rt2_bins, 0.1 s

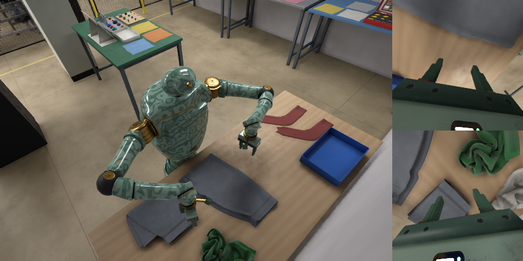R 480 -288 968, 11 0 -99, 85 -52 10, 70. L 417 179 965, 0 1 -100, -99 -15 0, 68. Base. Camera 801 -478 1975, -52 41 -75, 67 74 -6

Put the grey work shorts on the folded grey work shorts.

0 124 141 124 126 131 140 93 128 122 123 128 128 122 90 128 128 128
